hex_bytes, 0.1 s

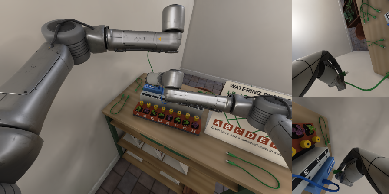R 53 436 608, 19 66 73, -96 -4 29, 0, tips 17 39 133, 18 61 135, 7 48 68, -11 46 60. L 92 208 673, -48 49 73, -87 -12 -49, 0, tips 18 -39 122, 19 -60 123, 7 -49 67, -11 -46 60. Base. Head 10 42. Camera 600, 0 67 74, 100 0 0

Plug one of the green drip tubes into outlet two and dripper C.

85C80B7F27C38087BCFFF80080080080080080080080080080080080085E8178818448097B9FF58007EC7F380580D7ED800800800800800800800800800800800
